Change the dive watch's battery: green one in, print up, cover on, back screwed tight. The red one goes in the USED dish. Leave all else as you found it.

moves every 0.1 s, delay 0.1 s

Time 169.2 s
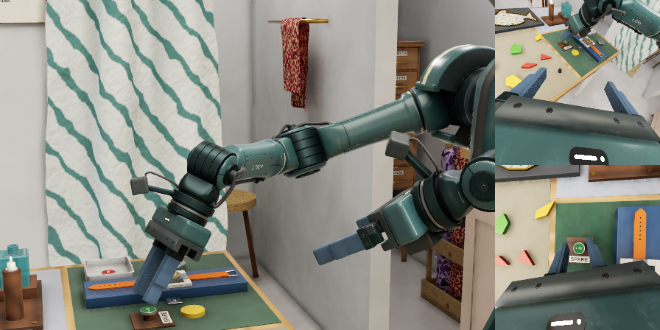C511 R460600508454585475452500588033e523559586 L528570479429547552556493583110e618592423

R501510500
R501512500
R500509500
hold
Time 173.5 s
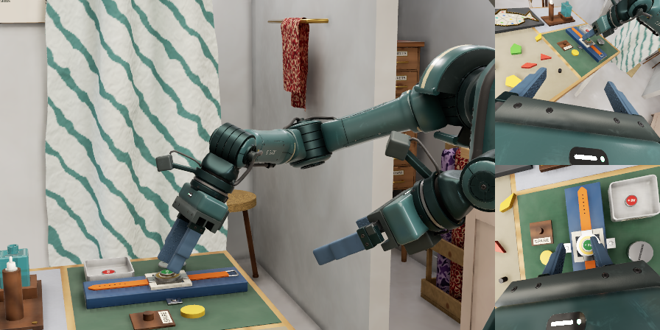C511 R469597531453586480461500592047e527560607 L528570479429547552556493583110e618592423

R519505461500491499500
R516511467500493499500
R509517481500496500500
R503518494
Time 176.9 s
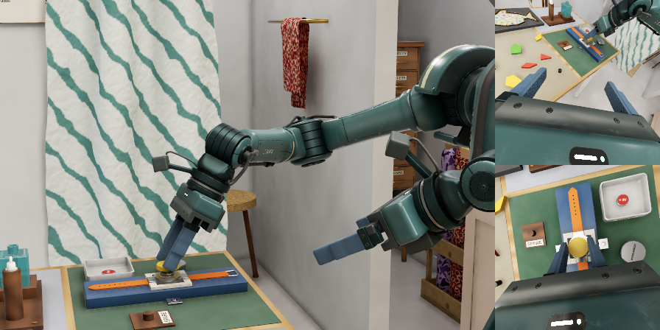C511 R465599539452586484467500594036e529559612 L528570479429547552556493583110e618592423

R500506500
hold
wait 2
R500501500
R500502500500500500511
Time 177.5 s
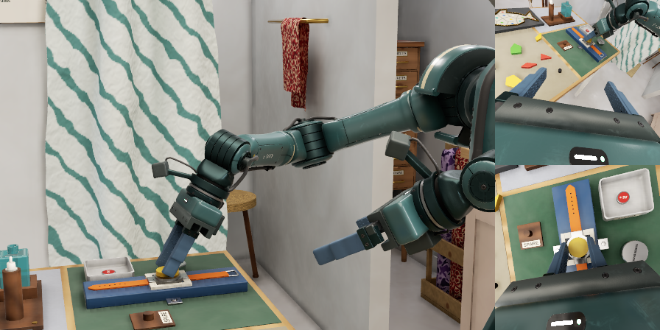C511 R465601539452586484468500595036e529560612 L528570479429547552556493583110e618592423

R500502500
hold
hold
hold
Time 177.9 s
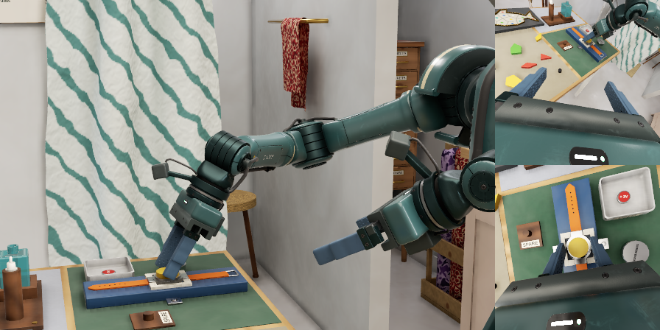C511 R465601539452586484468500595047e529560612 L528570479429547552556493583110e618592423

hold
R500493502500499499500
R500486505501499498513
R500487514503498493500
R501494523505496488500
R501498531507495485500
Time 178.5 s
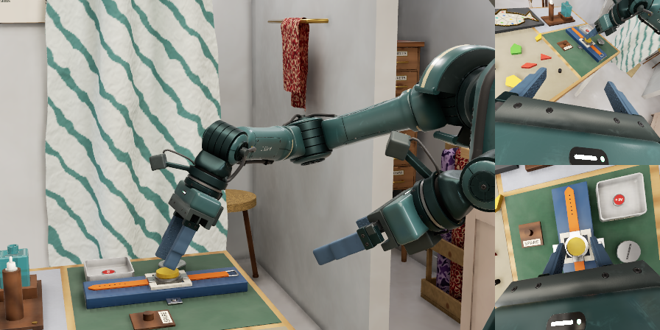C511 R465597543459590485465500594047e528557614 L528570479429547552556493583110e618592423

R501499533507494484500
R501501534507494483500
R501502534507494483500
R501504533508495484500
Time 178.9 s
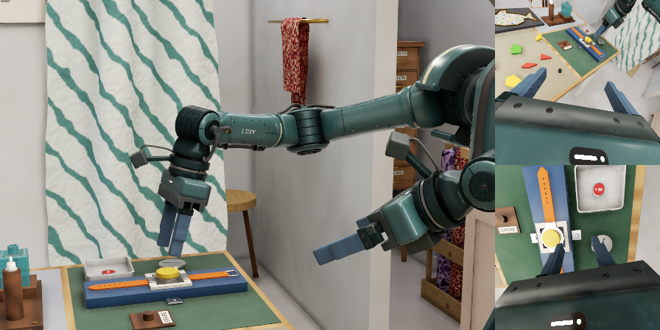C511 R465597557482598492457499590060e527552614 L528570479429547552556493583110e618592423

R501507530507495486500
R500514519504497491500
R500519507502499496500
R500514501
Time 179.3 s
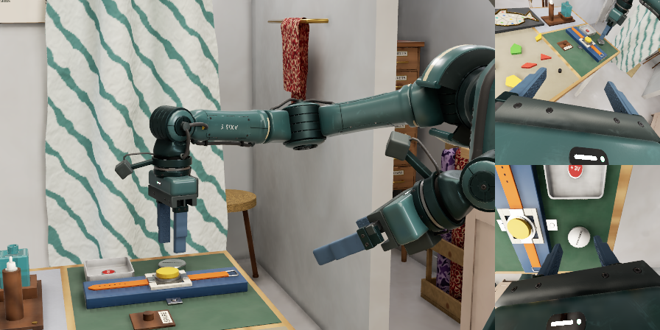C511 R465601567500600499452500588060e526552611 L528570479429547552556493583110e618592423

R500505500
hold
hold
R499506500500501500500
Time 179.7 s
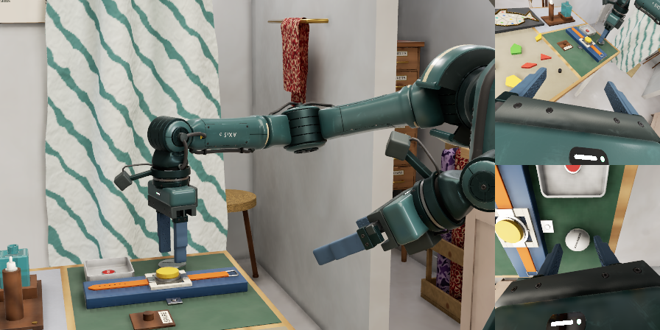C511 R465604567500600500452500588060e526552611 L528570479429547552556493583110e618592423

R499511500500502500500
R499513500500502500500
R500510500
R500505500
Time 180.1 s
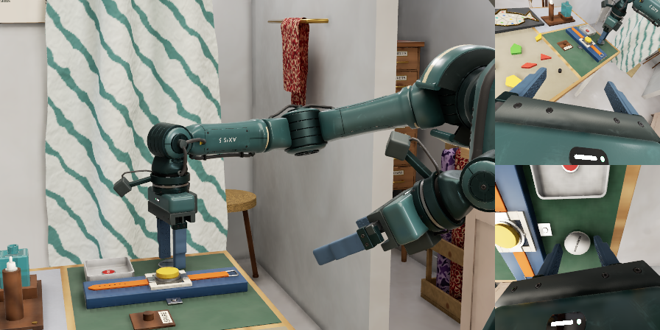C511 R465608568500600500454500589060e526554611 L528570479429547552556493583110e618592423

hold
R500500500
R500500500500500500476
hold
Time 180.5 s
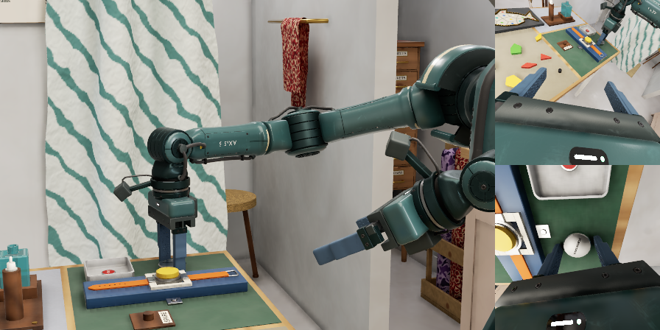C511 R465609567500600500454500589058e526554611 L528570479429547552556493583110e618592423

hold
hold
hold
hold
R500487500
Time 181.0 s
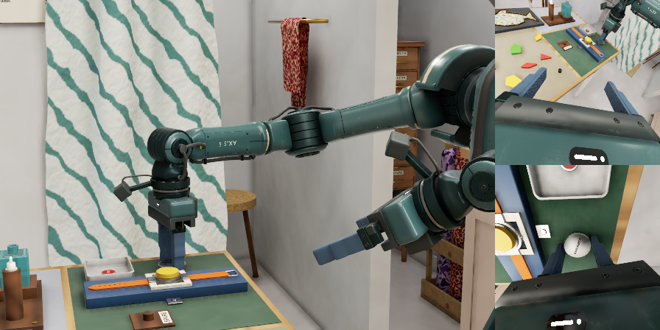C511 R465609568500600500454500589048e526554611 L528570479429547552556493583110e618592423

R500475498
R500468487500498500500
R501472474500496500500
R502482459500494500500
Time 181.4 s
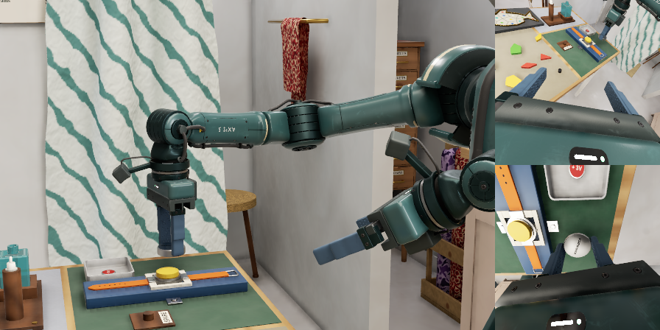C511 R465597562500600500451500587048e524550608 L528570480429547552556493583110e618592423

R502493450500492500500
R501500450500492500500
R501503458500494500500
R501506475500496500500
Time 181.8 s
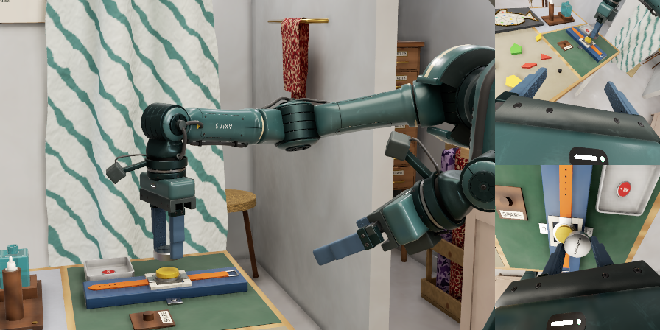C511 R466596543500600500443500582048e521549593 L528570479429547552556493583110e618592423

R500508488
R500507497
hold
hold
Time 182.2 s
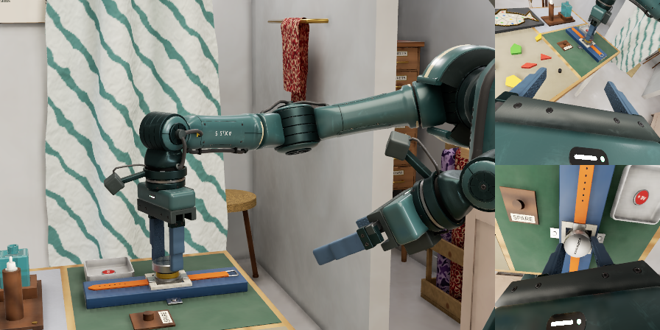C511 R466599539500600500441500581048e521549591 L528570479429547552556493583110e618592423

hold
R499502501
R499504501
R500505500
R500505500
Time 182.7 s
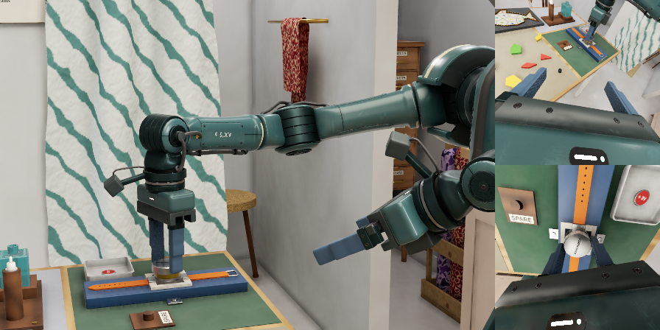C511 R466600540500600500441500581048e521550591 L528570479429547552556493583110e618592423

hold
hold
hold
R501499500
R501499499
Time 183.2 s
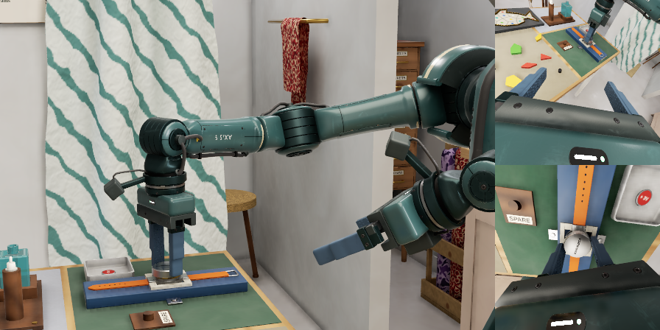C511 R466601540500600500441500581048e521550591 L528570479429547552556493583110e618592423

hold
hold
hold
R500503500
R500504500
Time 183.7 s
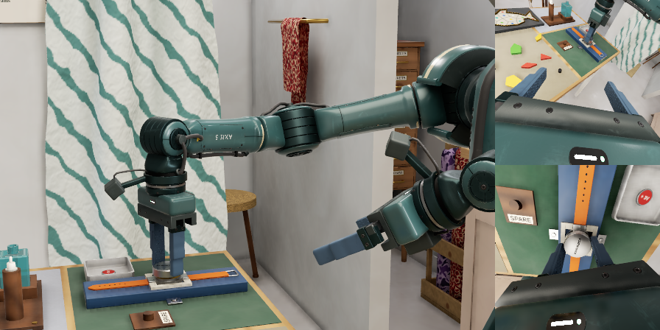C511 R466601539500600500441500581048e521550591 L528570479429547552556493583110e618592423

R500504500500503500500
R500501500500509500500
R500501500500527500500
R500501500500545500500
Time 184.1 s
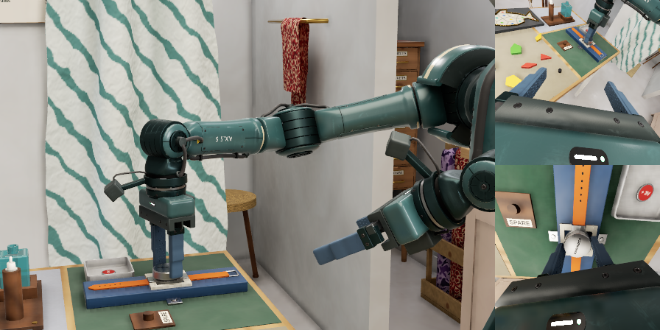C511 R466601540500600500456500590048e521551591 L528570479429547552556493583110e618592423

R500501500500555500500
R500501500499557500500
R500501500499558500500
R500502500499558499500
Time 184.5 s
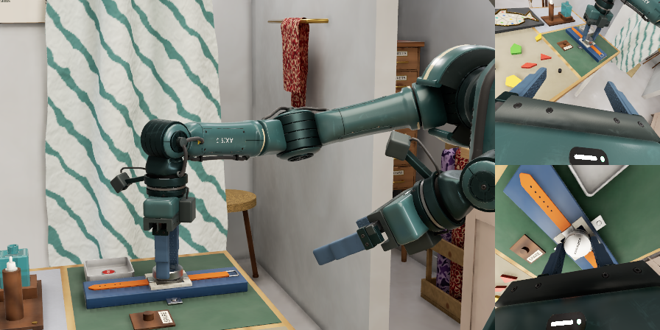C511 R466601540499600500535500594048e521553590 L528570479429547552556493583110e618592423

R500502500499557499500
R500502500499557500500
R500502500499557500500
R500502499499557500500
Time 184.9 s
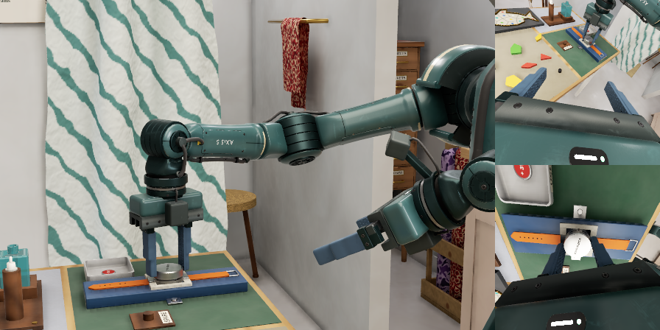C511 R466601540500600500593500538048e522554589 L528570479429547552556493583110e618592423

R500502499499557500500
R500502500499555500500e501509496
R500502500499543500500
R500502500499529500510
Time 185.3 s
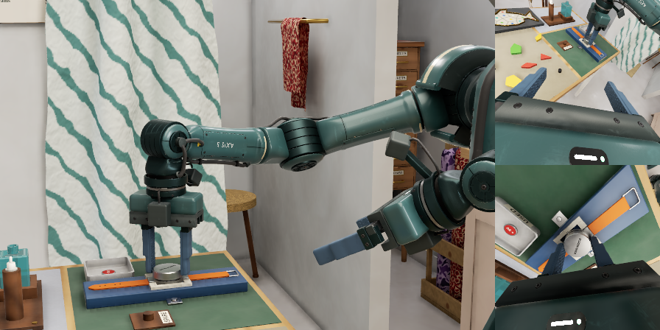C511 R466601540500600500594500465048e522557588 L528570479429547552556493583110e618592423

R500502500500515500509
R500500500500505500500
R500499500
R499499500500496500500
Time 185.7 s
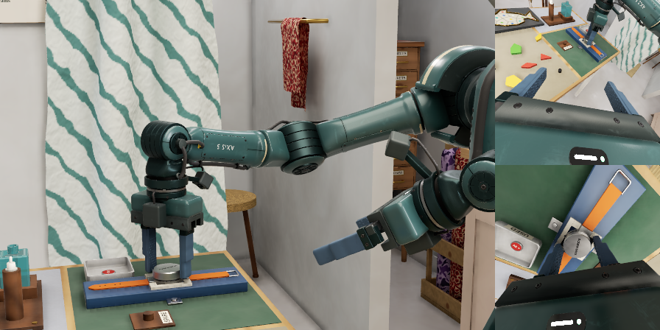C511 R466602540500600500588500452057e523558588 L528570479429547552556493583110e618592423

R499500500500477500500
R500500500500458500500
R500500500500447501500
R500500500500446501500
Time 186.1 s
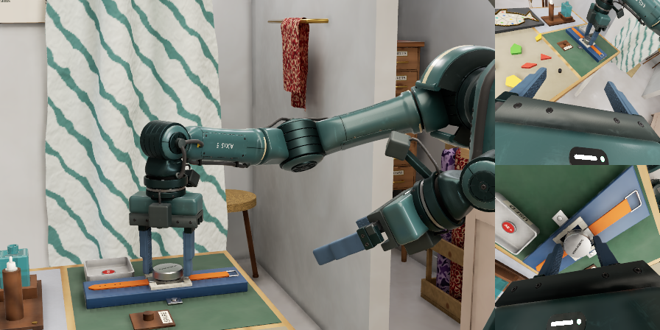C511 R466602540500600500600500501057e522556589 L528570479429547552556493583110e618592423

R500500500501445500500
R500500500501445500500
R500500500500445501500
R500500500500446500500
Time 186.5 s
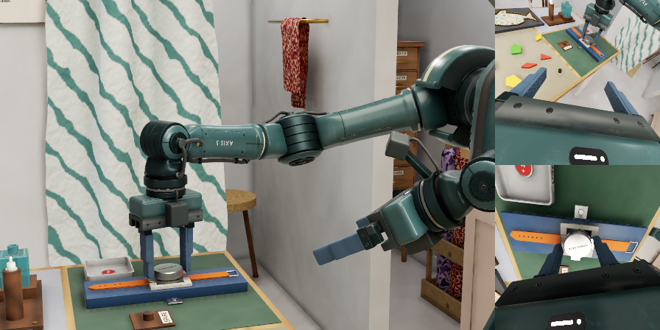C511 R466602540500600500569500573057e521554590 L528570479429547552556493583110e618592423

R500500500501446500500
R500500499501445501500
R500500500500445501500
R500500501500445500500
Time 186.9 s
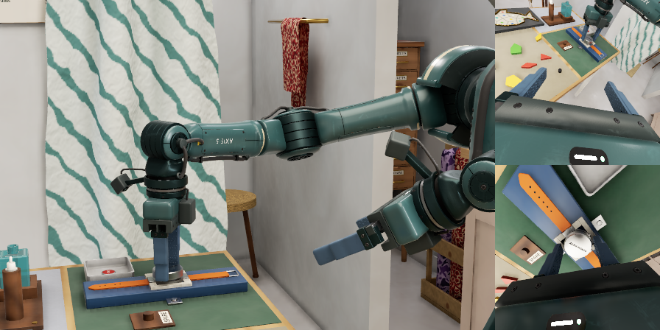C511 R466602539500600500495500600057e521551591 L528570479429547552556493583110e618592423

R500500500500446500500
R500500499501445500500
R500499500501445501500
R500500500500445501500
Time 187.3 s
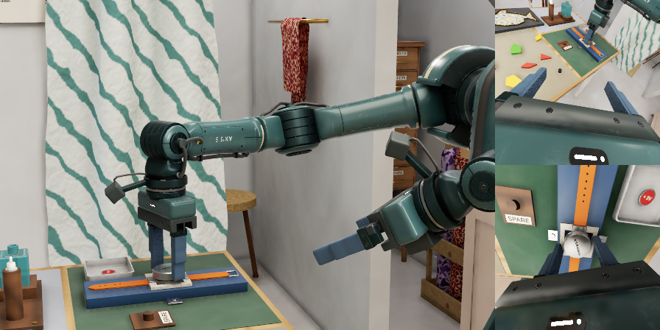C511 R466602539500600500426500567057e521550591 L528570479429547552556493583110e618592423

R500500500500445500500
R500500500501445500500
R500500500501445500500
R500500500500445500500
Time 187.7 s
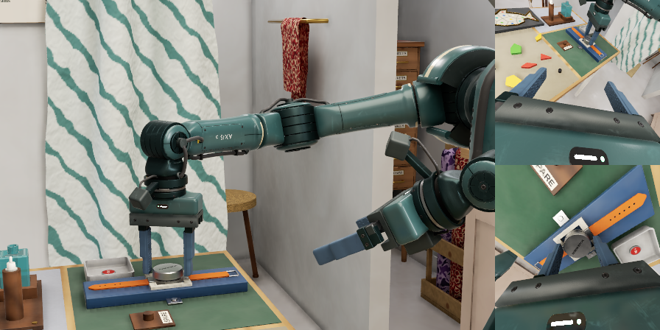C511 R466602539500600500400500494057e520548591 L528570479429547552556493583110e618592423

R500500500500445500500
R500500500500445501500
R500500500500445501500
R499499501501445500500
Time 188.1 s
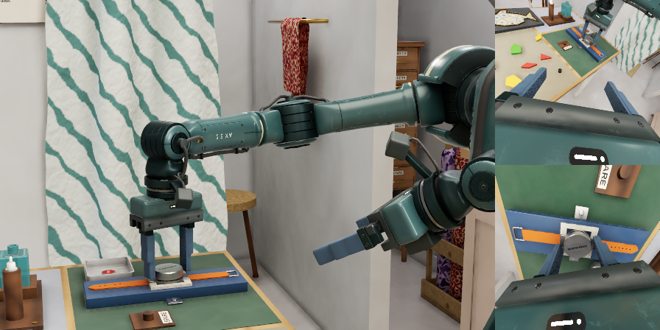C511 R466602539500600500435499424057e520547592 L528570479429547552556493583110e618592423

R500500500501446500500
R500500500501445500500
R500500500500445501500
R500500500500448501500
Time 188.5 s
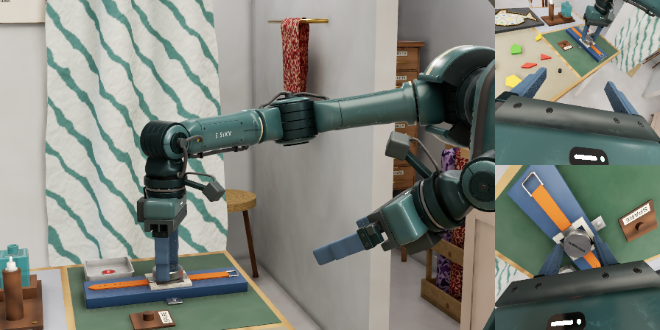C511 R466602540500600500508500400057e520545592 L528570479429547552556493583110e618592423

R500500500500458500500
R500500500501473500479
R500500500501485500500
R500500500500493500500
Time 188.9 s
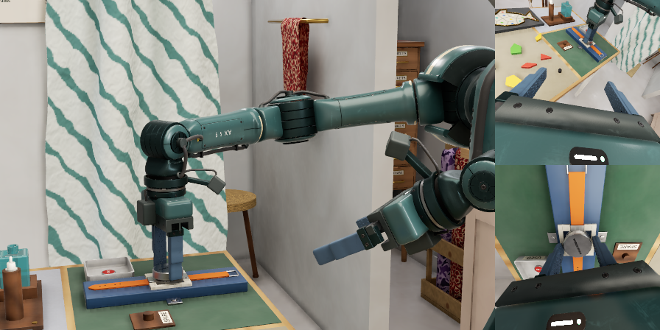C511 R466602540500600500551500414049e520545592 L528570479429547552556493583110e618592423

hold
hold
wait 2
R500500500500522500500e501504500
R500500500500544500500
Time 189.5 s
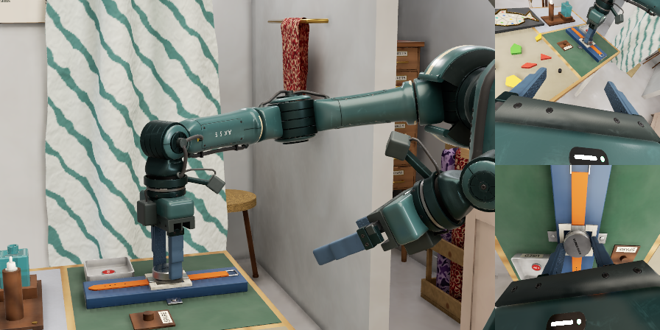C511 R466602540500600500550500413048e520545592 L528570479429547552556493583110e618592423

R500500500499554500500
R500500500499555500500
R500500500499554499500
R500500500499554499500
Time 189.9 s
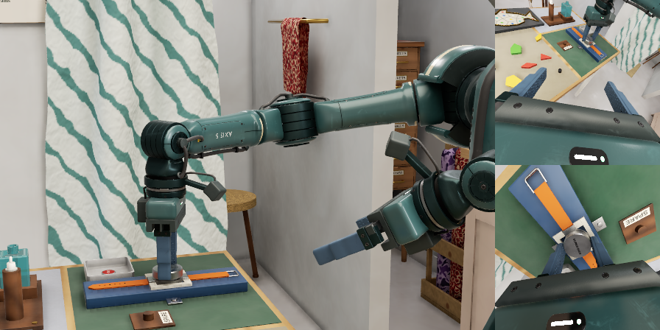C511 R466602540500600500475500403048e520546592 L528570479429547552556493583110e618592423

R500500499499554500500
R500500499500555500500
R500500499499554500500
R500500499499555500500
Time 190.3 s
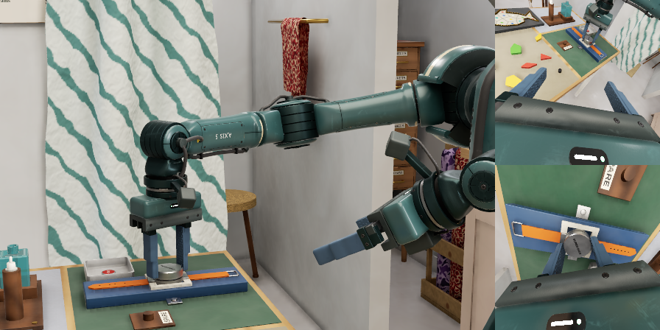C511 R466602540500600501414500450048e520547591 L528570480429547552556493583110e618592423

R500501499499555500500
R500501499499555500500e501507499
R500501499499554501500
R500501500499555501500
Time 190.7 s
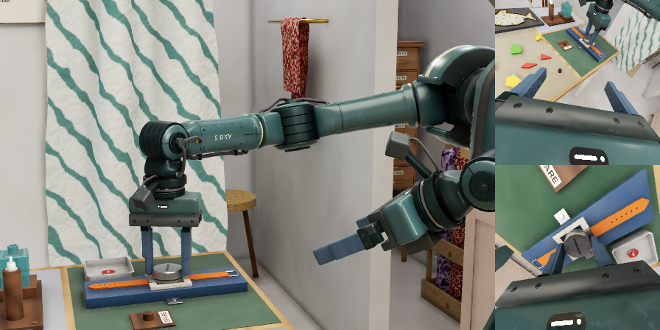C511 R466602540501600500404500528048e521549591 L528570479429547552556493583110e618592423

R500500500499554500500
R500500500499555500500
R500500500500554500500
R500500500500555499500
